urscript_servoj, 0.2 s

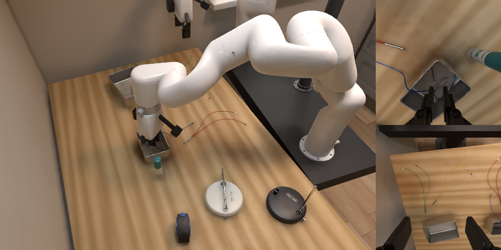R joints 57 -20 -30 124 -10 74 -149, 425 -184 248, 0 0 -100, 0 100 0, 89. L joints 5 32 12 92 -8 57 154, 647 182 79, 1 0 -100, 70 71 0, 16. Camera 722 800 817, -21 -64 -74, -95 31 0
servoj([0.9943, -0.3422, -0.5313, 2.1580, -0.1780, 1.2859, -2.6016]) # right
rq_move(0) # right
servoj([0.0792, 0.5628, 0.2079, 1.5979, -0.1331, 0.9882, 2.6911]) # left
rq_move(209) # left

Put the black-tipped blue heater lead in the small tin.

servoj([0.0408, 0.5048, 0.2630, 1.5789, -0.1426, 1.0704, 2.4152]) # left
